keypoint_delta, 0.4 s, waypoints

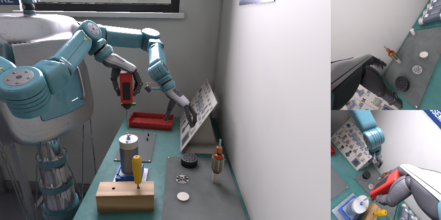R -130 254 785, 4 100 1, 99 -4 12, 36, tips 15 19 124, 24 70 126, 6 70 125. L 63 412 884, 0 100 0, -90 0 43, 96, tips 15 12 123, 24 -106 124, 6 -106 125. Base. Camera 619, 1 38 93, 100 -1 0

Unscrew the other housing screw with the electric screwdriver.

R501517518514499501485501498t502531491i498484496m499484494 L500501500t500500500i500500500m500500500 B500500500
